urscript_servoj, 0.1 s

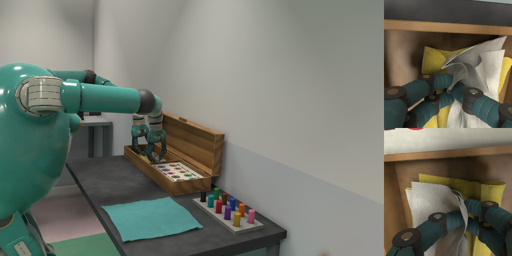R joints 100 19 -87 63 -95 72 67, 558 47 42, 15 1 -99, -99 1 -15, 0, tips 0 9 140, 12 24 146, -12 23 146. L joints 93 59 -92 94 -96 63 57, 540 210 32, 15 -1 -99, 99 0 15, 0, tips 0 12 142, 12 -3 142, -12 1 146. Torso joints 460. Base. Camera -88 -1377 508, 49 85 -19, 87 -48 6
servoj([1.7484, 0.3398, -1.5232, 1.1071, -1.6586, 1.2480, 1.1686]) # right
rq_move(255) # right
set_thumb([0.000, 0.009, 0.140]) # right
set_index([0.012, 0.024, 0.146]) # right
set_middle([-0.012, 0.023, 0.146]) # right
servoj([1.6230, 1.0312, -1.6021, 1.6344, -1.6798, 1.0947, 0.9973]) # left
rq_move(255) # left
set_thumb([0.000, 0.012, 0.142]) # left
set_index([0.012, -0.003, 0.142]) # left
set_middle([-0.012, 0.001, 0.146]) # left
set_torso([0.460])
set_base([0.000, 0.000, 0.0000])

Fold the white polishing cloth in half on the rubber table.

servoj([1.7423, 0.3358, -1.5117, 1.0922, -1.6305, 1.2662, 1.1461]) # right
set_thumb([0.000, 0.020, 0.132]) # right
set_index([0.012, 0.009, 0.141]) # right
set_middle([-0.012, 0.005, 0.140]) # right
servoj([1.6236, 1.0230, -1.5962, 1.6126, -1.6264, 1.1272, 0.9619]) # left
set_thumb([0.000, -0.005, 0.133]) # left
set_index([0.012, 0.005, 0.138]) # left
set_middle([-0.012, 0.019, 0.135]) # left
